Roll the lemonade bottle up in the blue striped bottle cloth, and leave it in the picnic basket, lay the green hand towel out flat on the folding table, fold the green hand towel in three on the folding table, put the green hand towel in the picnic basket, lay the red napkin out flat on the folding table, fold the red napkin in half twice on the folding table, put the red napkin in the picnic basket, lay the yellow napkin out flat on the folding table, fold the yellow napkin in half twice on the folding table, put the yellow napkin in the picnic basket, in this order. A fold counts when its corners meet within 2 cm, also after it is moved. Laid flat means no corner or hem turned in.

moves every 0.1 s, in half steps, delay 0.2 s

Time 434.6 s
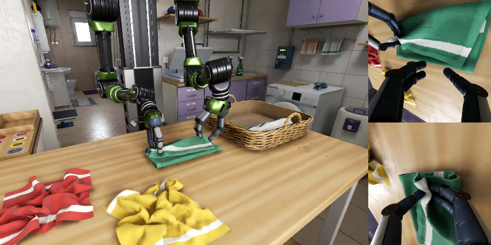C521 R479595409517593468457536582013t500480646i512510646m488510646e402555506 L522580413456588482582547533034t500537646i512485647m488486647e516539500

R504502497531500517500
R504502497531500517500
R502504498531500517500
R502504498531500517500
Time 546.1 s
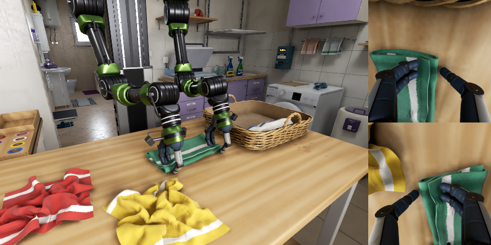C521 R492596387491599514446483583041t500470646i512528647m488528647e428544456 L535596420491599514554517417041t500529645i512471647m488471646e504547508

R493502509507500505500t500505500i500495500m500495500 L493504509t500495500i500505500m500504500
R493502509507500505500t500505500i500495500m500495500 L493504509507500505500m500504500
R495502509507500505500t500505500i500495500m500495500 L493502509t500496500i500505500m500504500
R495502509t500505500i500495500m500495500 L495502509507500505500t500496500i500505500m500504500
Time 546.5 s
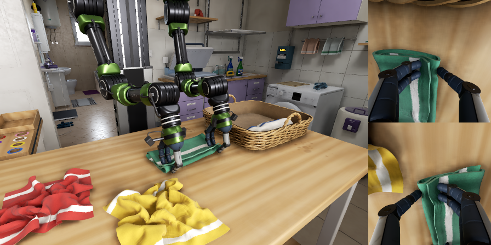C521 R492596388489598517447480582029t500476645i512523647m488523647e428544456 L535596421489598517553520418029t500523645i512477647m488476646e504547508

R493502507507500503500t500505500i500495500m500495500 L495504509t500496500i500505500m500504500
R493502507505500503500t500505500i500495500m500495500 L495502509507500503500t500496500i500505500m500504500
R495502507505500503500t500505500i500495500m500495500 L495502509505500503500t500496500i500505500
Rt500505500i500495500m500495500 L495502507t500496500i500505500m500503500
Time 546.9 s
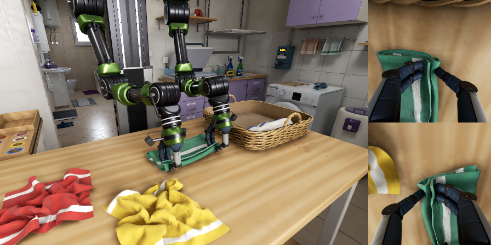C521 R491596389487597520447476582018t500482645i512518647m488518647e429543455 L534596422487597520553523418020t500518645i512481646m488480646e505547507

R497504505t500505500i500495500m500495500 L497504505502500502500t500496500i500505500m500503501
Rt500505500i500494500m500495500 Lt500496500i500505500m500503501
Rt500506500i500494500m500494500 Lt500495500i500505500m500504501
R498504500t500502499i500496499m500493499 Lt500495500i500506500m500505500
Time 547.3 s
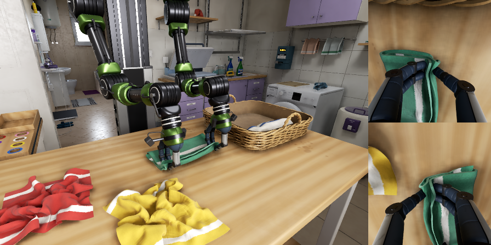C521 R490596390486597522448474581010t500486646i512514647m488513647e429543455 L534596423486597522552526419012t500514645i512486647m488484646e505547507

Ri500498499m500496499 Lt500494500i500506500m500506500
Rt500513494i500489496m500490496 L498506502t500499499i500502499m500506499
Rt500525488i500480492m500481491 Lm500507499
Rt500532481i500473487m500474487 Lt500492497i500507497m500506497
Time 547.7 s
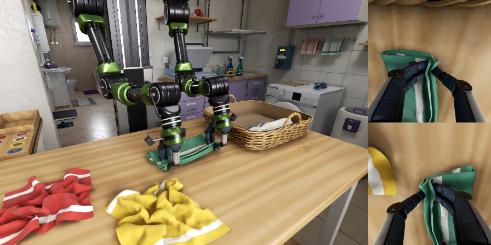C521 R490596390486597522447474581009t500486646i512513648m488512648e429543455 L534596423486597522552526419008t500512646i512487648m488486647e505546506

Rm500475487 L500504502t500480492i500516494m500514494
Lt500471484i500524489m500522489
Lt500471481i500526487m500525487
Lt500473482m500524488
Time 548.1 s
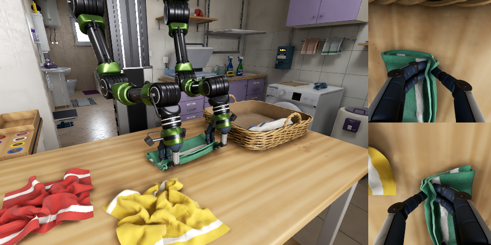C521 R490596390486596522448474581003t500491645i512511647m488511647e430543454 L533596423486596522552526419004t500509645i512488647m488488647e505546506

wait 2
R500496500 L500498502
R498490500 L500492502
R498482500 L500484502
R498476502498500498500 L499476504498500498500
R497468505 L497468507
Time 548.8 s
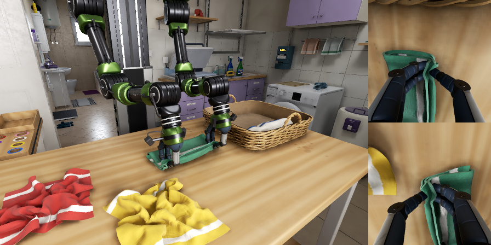C521 R490596390485596522448473581003t500491645i512511647m488511647e430543454 L533596423486596522552526419001t500507644i512489646m488489646e505546506

R493460509498500498500 L495460509
R492454512498500498500 L492454512498500498500
R490450514498500498500 L490450514
R488448516498500498500 L488448516498500498500
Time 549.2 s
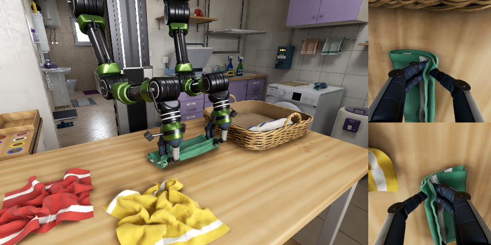C521 R490591390486597521447475581003t500491645i512511647m488511647e429543455 L533592423486597521553525419000t500507644i512489646m488489646e505547507

R485448519495500497500 L487448518496500499500
R482446525495500497500 L482446525495500497500
R477444530495500497500 L477446532495500497500
R472444537495500497500 L472444537493500495500
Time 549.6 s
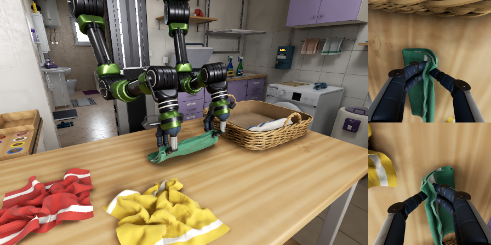C521 R489584392487597520447476582003t500491645i512511647m488511647e428544457 L532584425487597520553523418000t500507644i512490646m488489646e504548508

R468446540493500497500 L470446541
R467450544493500495500 L469448544493500495500
R465452548491500495500 L469452544493502495500
R462454553491502495500 L467454546491502495500
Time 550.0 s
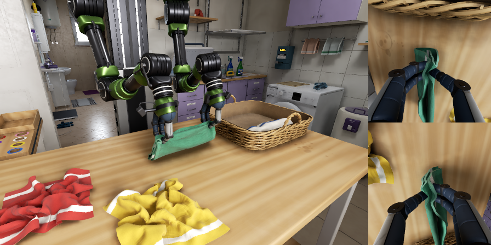C521 R485575397489598517447480582003t500491645i512511647m488511647e424547461 L528575430489598516553519418000t500507644i512490646m488489646e502549513

R459456556491502495500 L465456548491502495500
R457458556493504495500 L465458546491502495500
R457460558493504495500 L467460546493504495500
R459460558493504495500 L468460542493504495500
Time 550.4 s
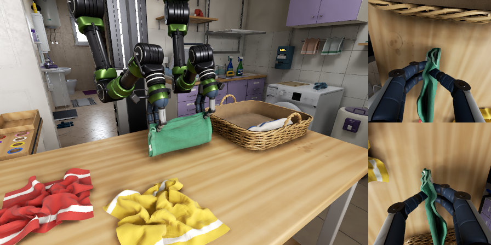C521 R479568405492599512447486583002t500491645i512510647m488510647e419550467 L523568437492599512553514416000t500507644i512490646m488489646e499552519

R459462558491504495500 L470462539493504495500
R457462556491504495500i500476488 L470462539493506495500
R459466556493504495500 L472466537493506495500
R468476542495504497500 L480474528
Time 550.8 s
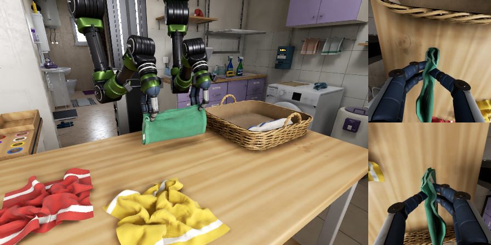C521 R473561414496600508448491585002t500491645i512510647m488510647e414553473 L518562443495600508552509415000t500507644i512490646m488489646e497553524

R482486525
L495494507498500500500
hold
L500500500
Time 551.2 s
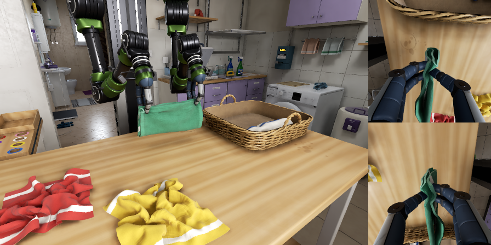C521 R468557421498600504450495586002t500491645i512510647m488510647e409554478 L515557448498600505550505413000t500507644i512490646m488490646e495554528

hold
hold
hold
hold
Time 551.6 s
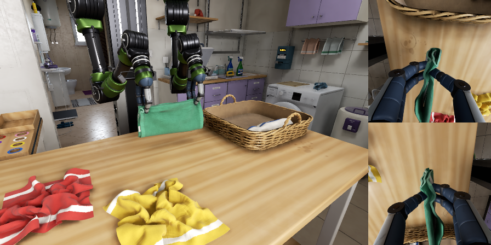C521 R467557421498600505450495586002t500491645i512510647m488510647e409554478 L515558448497600504550505414000t500507644i512490646m488490646e495554528

hold
R498496500 L500494502
R498484500e500484500 L498484502e500484498
R498466500e500466500 L498466502e500466500
